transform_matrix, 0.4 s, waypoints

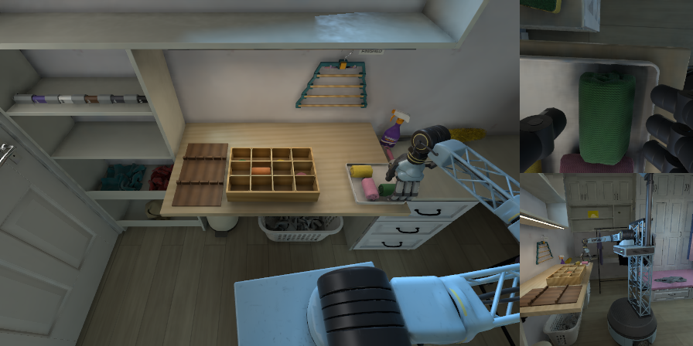R 512 -454 59, 0 0 -100, -99 15 0, 76, tips 0 -50 176, 30 49 178, 0 49 178, -30 49 178. Base. Camera 15 192 886, 62 -9 -78, -14 -99 0
matrix: -0.146 -0.989 0.001 0.512 -0.989 0.146 0.004 -0.454 -0.004 -0.001 -1.000 0.059; gripper: 0.076; thumb: 0.000 -0.050 0.176; index: 0.030 0.049 0.178; middle: 0.000 0.049 0.178; ring: -0.030 0.049 0.178
base: 0.000 0.000 0.000

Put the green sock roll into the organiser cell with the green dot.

matrix: -0.145 -0.989 0.003 0.512 -0.989 0.145 0.002 -0.454 -0.002 -0.003 -1.000 0.060; gripper: 0.065; thumb: 0.000 -0.045 0.176; index: 0.030 0.043 0.178; middle: 0.000 0.043 0.178; ring: -0.030 0.043 0.178
